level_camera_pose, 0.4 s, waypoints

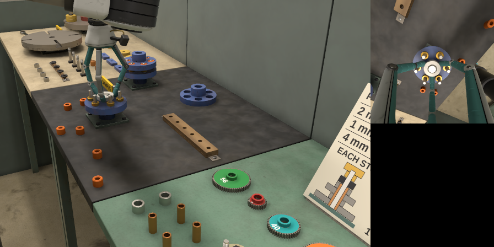R -225 447 1095, 0 100 0, -87 0 -49, 42, tips 0 -27 199, 24 14 199, -24 13 199. Base. Camera 524, 0 44 90, 100 -1 0
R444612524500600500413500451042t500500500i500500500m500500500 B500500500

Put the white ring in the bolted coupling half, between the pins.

R444614524500600500413500451042t500499500i501500500m499500500
